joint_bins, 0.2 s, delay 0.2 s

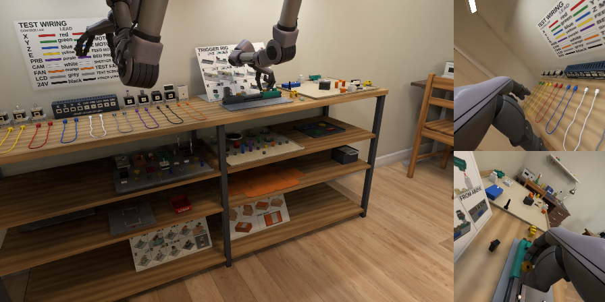R joints 16 7 71 -27 -102 113, 436 -430 914, 1 0 -100, -46 -89 0, 21, tips 15 28 124, 22 64 125, 5 65 125, -12 43 55, -28 40 51. L joints 10 16 130 155 106 -143, 472 334 1141, 12 23 -97, -62 -74 -25, 96, tips 15 12 123, 26 -105 124, 5 -106 125, -16 -106 122, -40 -102 103. Torso joints 701. Base. Camera -711 622 1236, 75 -52 -39, -59 -81 -5

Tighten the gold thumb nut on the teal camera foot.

102 134 159 136 170 63 76 128 125 128 128 131 128 128 132 128 128 128 128 128 128 128 128 128 128 128 128 128 255 128 128 128 128 128 128 128 128 128 128 128 128 128 128 128 128 128 128 128
